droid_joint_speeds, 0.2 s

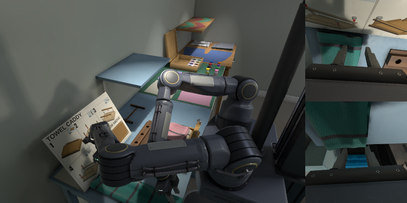R joints -30 92 36 78 -42 57 79, 220 221 52, -42 0 -91, 5 -100 -2, 43. L joints 32 77 50 76 -82 68 42, 562 203 49, 0 -1 -100, 3 -100 1, 44. Torso joints 588. Base. Camera 125 654 794, 34 -77 -54, -91 -41 0

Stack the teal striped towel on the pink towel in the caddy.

[0.08, -0.33, 0.01, 0.33, 0.04, -0.04, 0.11, 0.61, 0.03, -0.09, 0.04, 0.07, 0.05, 0.05, -0.28, 0.60, 0.000, 0.000, 0.000, 0.00]
